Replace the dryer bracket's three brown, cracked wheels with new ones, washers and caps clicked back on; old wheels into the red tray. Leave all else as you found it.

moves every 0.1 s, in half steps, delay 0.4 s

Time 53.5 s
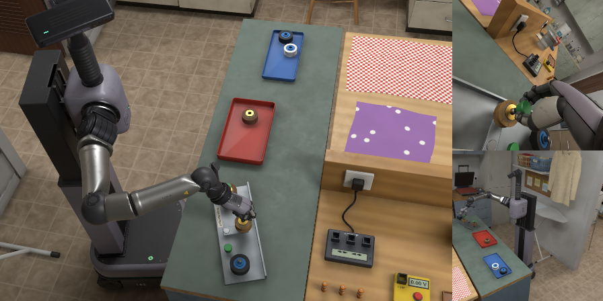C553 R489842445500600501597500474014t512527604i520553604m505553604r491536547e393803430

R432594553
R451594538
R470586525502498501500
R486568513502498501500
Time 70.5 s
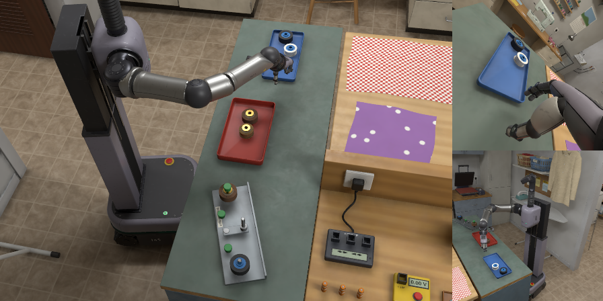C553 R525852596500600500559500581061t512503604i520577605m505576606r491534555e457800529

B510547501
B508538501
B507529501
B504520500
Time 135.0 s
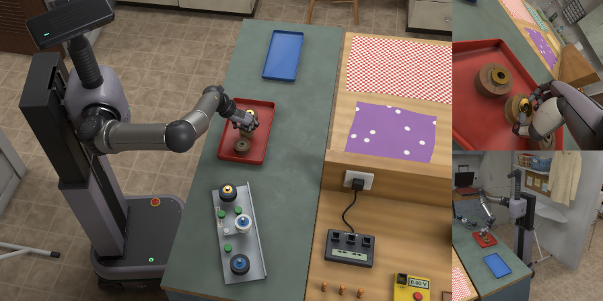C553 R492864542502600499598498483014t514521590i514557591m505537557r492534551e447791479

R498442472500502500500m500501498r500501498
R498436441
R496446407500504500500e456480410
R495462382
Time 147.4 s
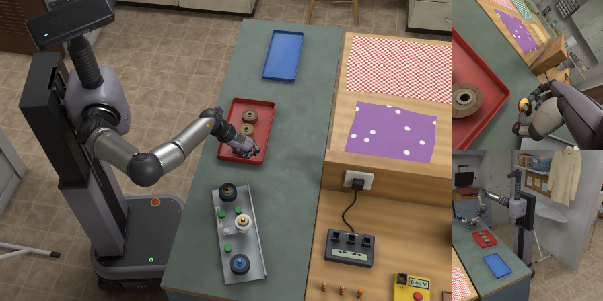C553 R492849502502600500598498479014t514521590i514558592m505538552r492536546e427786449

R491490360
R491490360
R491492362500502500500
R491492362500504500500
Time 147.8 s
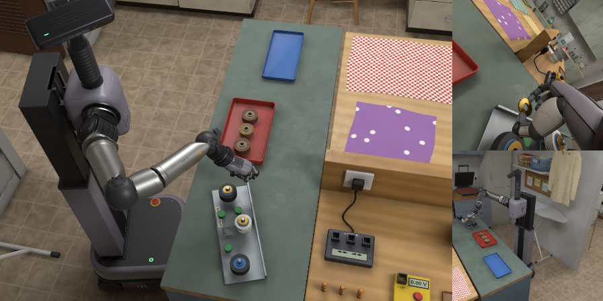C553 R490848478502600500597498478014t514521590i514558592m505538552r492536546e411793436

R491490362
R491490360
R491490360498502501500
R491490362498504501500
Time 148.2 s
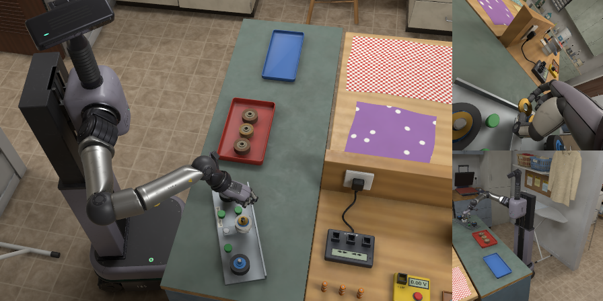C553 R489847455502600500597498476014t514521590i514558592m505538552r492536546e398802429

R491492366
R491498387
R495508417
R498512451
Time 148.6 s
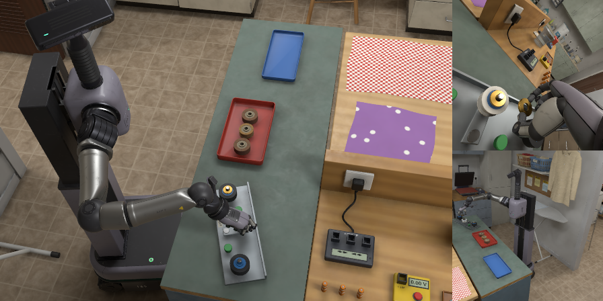C553 R487845432502600500597498475014t514521590i514558592m505538552r492536546e390808428

R498510479
hold
hold
hold
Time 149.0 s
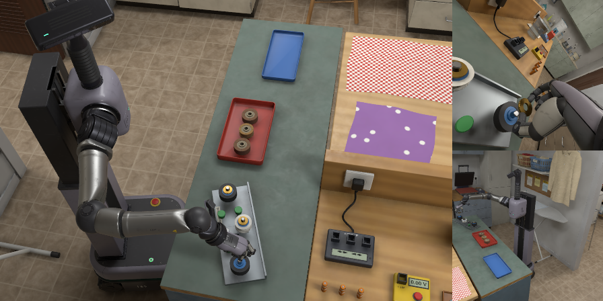C553 R486845415502600500596498473014t514521590i514558592m505538552r492536546e389809427

hold
hold
R501498502
R501498504
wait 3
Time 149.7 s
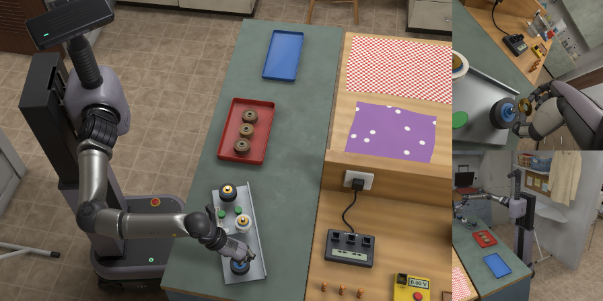C553 R486847412502600499596498473014t514521590i514558592m505538552r492536546e389809427

R499516504
R498530506
R498540506
R499534504
R499526502
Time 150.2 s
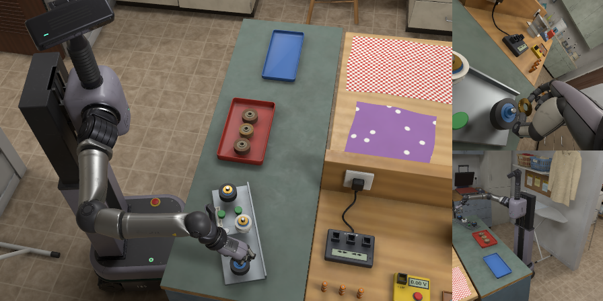C553 R486847412502600499596498473014t514521590i514558592m505538552r492536546e389809427

R499520502
hold
hold
hold
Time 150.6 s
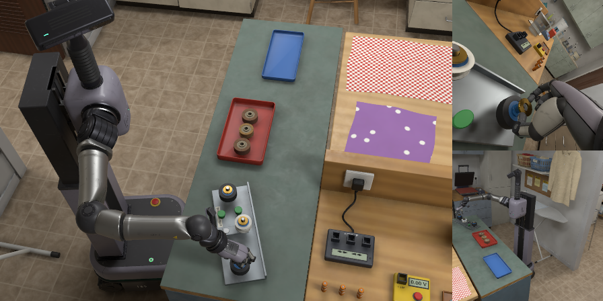C553 R486853413501600499596498473014t514521590i514558592m505538552r492536546e389810427

hold
R499506502
R499512502t500505499i501494498
R499512502t500502499i500498499
Rt500499500i500501500
Rt500498500i500502500
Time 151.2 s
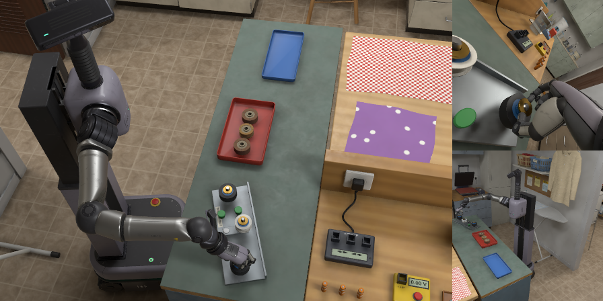C553 R486855412502600499596498473014t514521590i514558592m505538552r492536546e389810427

Rt500497500i500502500
hold
hold
Ri500501500m500499504r500499504
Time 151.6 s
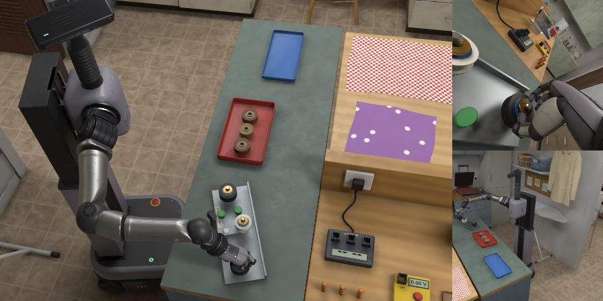C553 R486857412502600499596498473015t514521590i514559592m505538552r492536546e389810427

Rm500498506r500498505
Rm500498506r500498506
Rm500500505r500499505
Rm500501504r500500504
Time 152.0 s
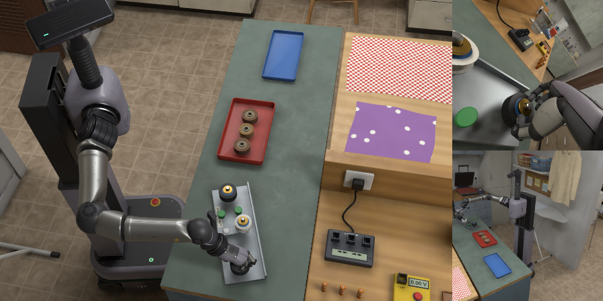C553 R486857412502600499596498473019t514518590i514561592m505538552r492536546e389810427

hold
R499486502
R499466502m500500501
R499448502
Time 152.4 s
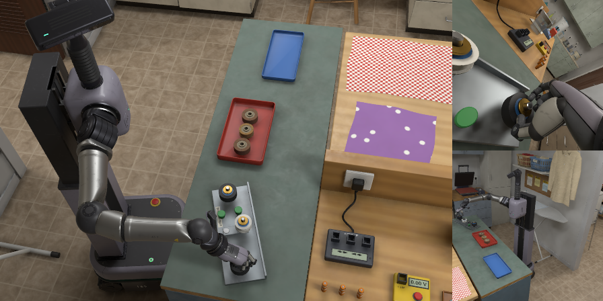C553 R486857412502600499596498473018t514518590i514561592m505535559r492534552e389810427

R499442502
R499452502
R499470502
hold
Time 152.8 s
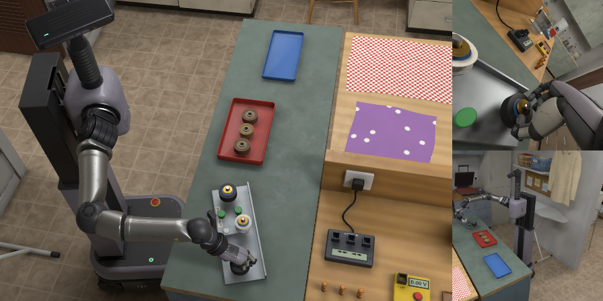C553 R486855412502600499596498473019t514518590i514561592m505536562r492534555e389810427

hold
hold
hold
Rt500499501i500501502m500500501
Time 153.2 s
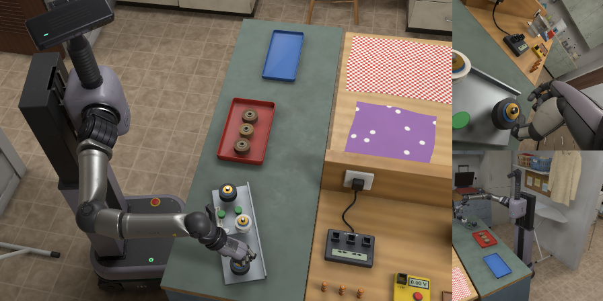C553 R486847412502600499596498473019t514518590i514561592m505536562r492534555e389809427

Rt500496507i500507508m499501510
Rt501486513i501517513m499509527
Rt501477512i504522510m499533539
Rt501477505i506518504m501550531
Rt498485500i504507500m501544515
Ri503504499m501522501
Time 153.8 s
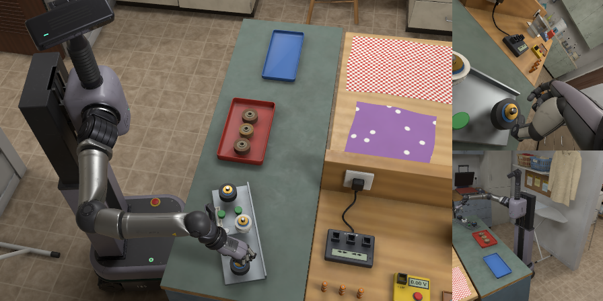C553 R486847412502600499596498473021t514516593i514564595m505536565r492534555e389809427

Rm500509499
hold
hold
R494490515t500508501i500488501m500489500
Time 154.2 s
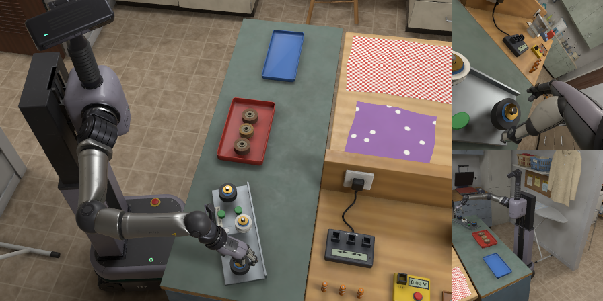C553 R486847412502600499596498473080t514492604i519587605m505581606r492534555e389809427

R485482531500498500500t500516501i500485501m500487500
R470480558502494501500t500515501i500486500m500487500
R459486577501490502500t500512500i500488500m500488500
R455508581501490502500t500512500i500488500m500488500
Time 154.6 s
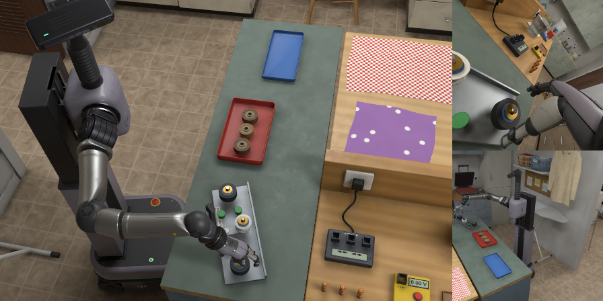C553 R486847412502600499596498473081t513489603i520589604m505589605r492534555e389809427

R460532572499490502500t500506500i500495500m500489500
R473544548t500505500i500495500m500495500
R486544527t500503500m500496500
R497528512t500503500
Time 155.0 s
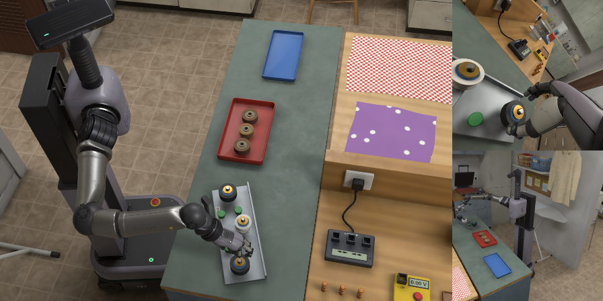C553 R482844420501600500597499476055t513505605i520572605m505574605r492534555e385812427

Rt500501500m500499500
Rt500506499i500496499m500497499r500500499
Rt500502500i500499500m500499500r500500501
Ri500501500m501500500
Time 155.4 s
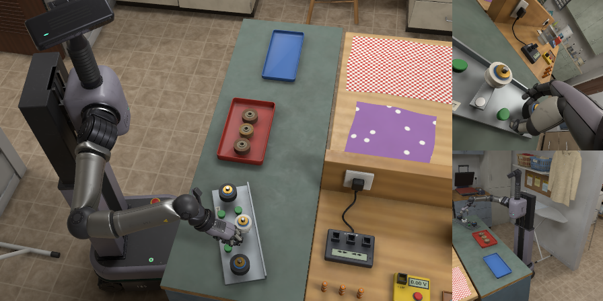C553 R477850429501600499598499480038t513513605i520564605m505564605r492534555e380818428

Rr500500501
R499508504i500501500
R497524503
R495540503
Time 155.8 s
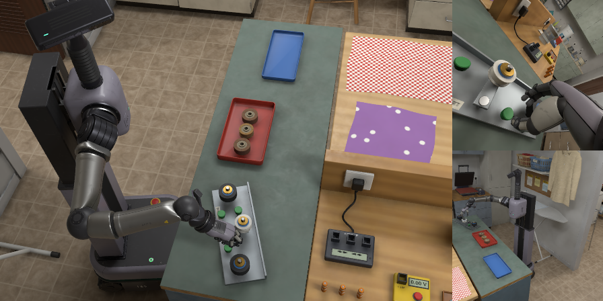C553 R477852429501600500598499480032t513517604i520561605m505561605r492534555e380818428

R498550501
R499548502
R499540502
R499526502
hold
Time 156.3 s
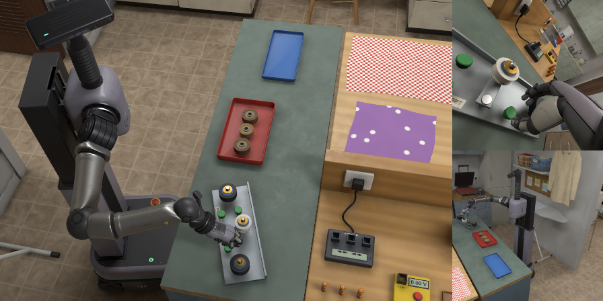C553 R477855429500600500598499480034t513516605i520563605m506562605r492534556e379818428

hold
hold
Rt500505500i500492500m499492500
Ri500489500m499490500
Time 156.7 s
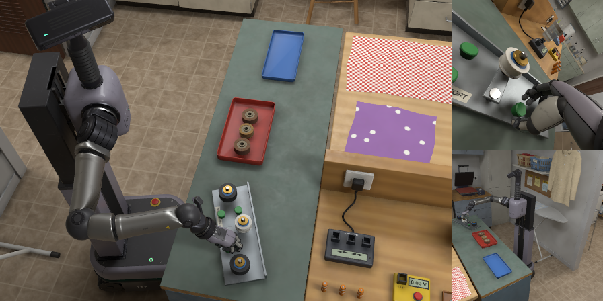C553 R477862429500600500598499480034t513516605i520563605m506562605r492534556e379819428

Rt500505500i500495500m500496500
Rt500505500i500496500m500496500
Rt500503499m500499499
Rt501510497i499494498m500495498r500500498
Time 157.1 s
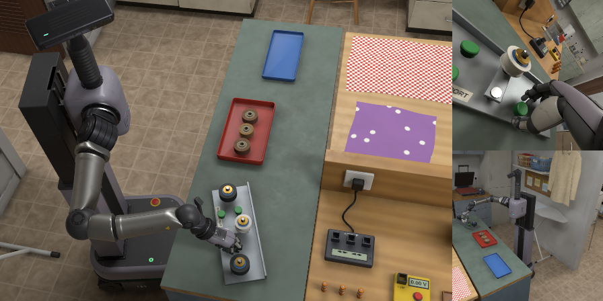C553 R477863429501600500598499480028t513518605i520559605m505558605r492534556e379819428

Rt502517495i498491497m500492497
Rt502519494i498490497m500492497r500500497
Rm499491497
Ri499490497r500500498
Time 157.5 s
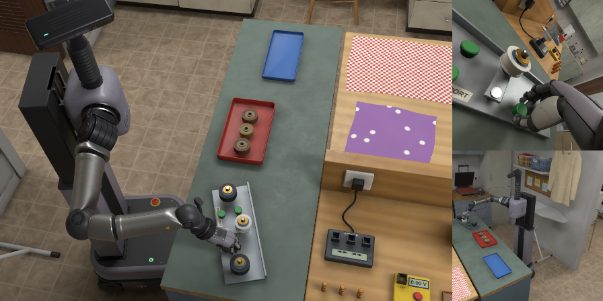C553 R477863429501600500598499480021t513521605i520554606m505554605r492534556e379819428

Rr500500498
Rr500500498
hold
Rt501517495r500500498
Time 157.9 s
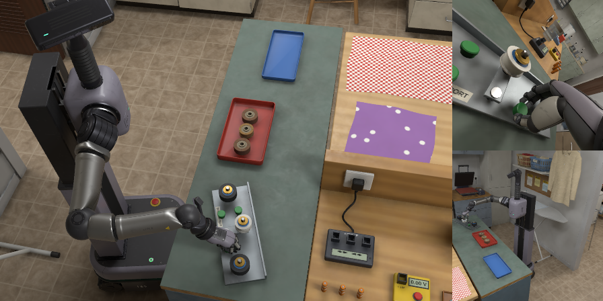C553 R477863429501600500598499480018t513523604i520553605m505553605r492534553e379819428

R499496502
R499484502
R500466500m501492497r500501498
R506438495
R510416486499502502500
R523410465499504502500t501517495i498491497r500501499
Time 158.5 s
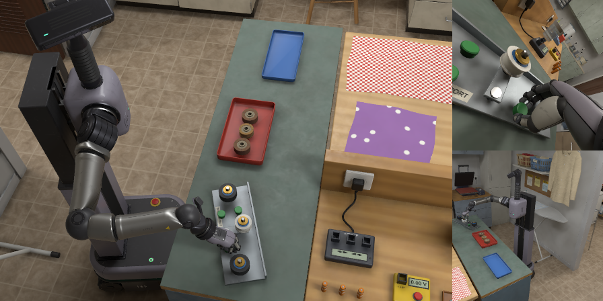C553 R477863429501600500598499480018t513523604i521553605m504553605r492534550e379819428

R535416446499508502500t501516495
R543432431500510500500m499493497
R544446429500510500500t502516495
R535468444500508500500
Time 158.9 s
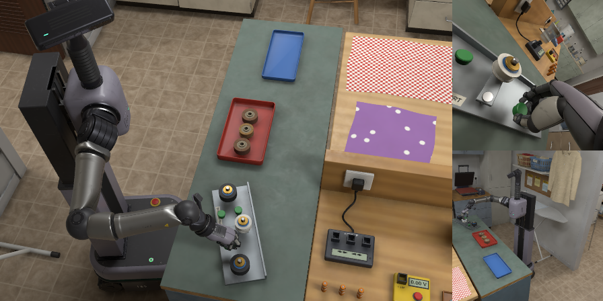C553 R477855428501600500598499480018t513523604i521553605m506553605r492535548e380818428

R524486461
R513498479
hold
hold
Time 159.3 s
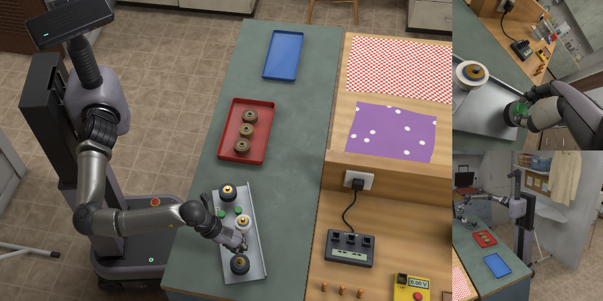C553 R483843418500600500597500475018t512523604i520553605m505553605r492536547e387810427

R499498502
hold
hold
R499512504
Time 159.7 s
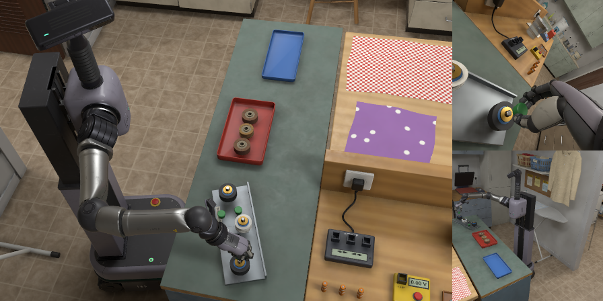C553 R486842413500600500596500473018t512523604i520553605m505553605r492536547e390807428

R498526506
R498534506
R499532504
R499526502
R499522502
R499520502
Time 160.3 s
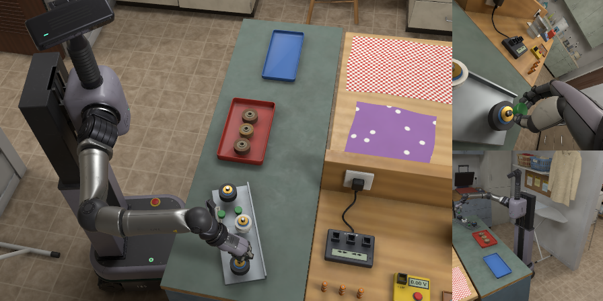C553 R486843413500600500596500473018t513523604i520553605m505553605r492536547e390807428

R499520502
R499520502
R499522502
R499514502t502517495m500492497
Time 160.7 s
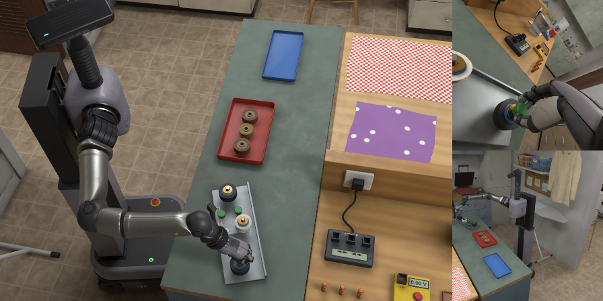C553 R486848413500600500596500473018t513523604i520553605m505553605r492536547e390808428

R499504502
R499496502t503519494i498491497
R499492502i498490497
R499492502
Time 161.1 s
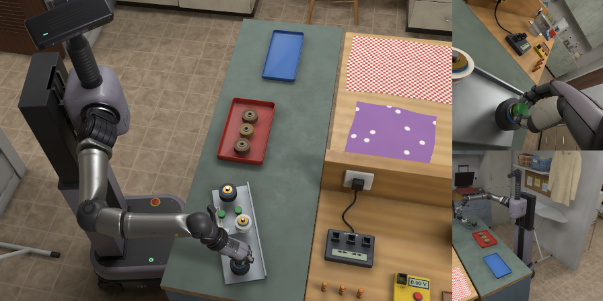C553 R486850413501600500596499473018t512523604i520552605m505553604r492536547e390808428

R499492502
Rt502516495i498492497m500493497
Rt502514497i499493498m500494498
Rt502515496i499492498
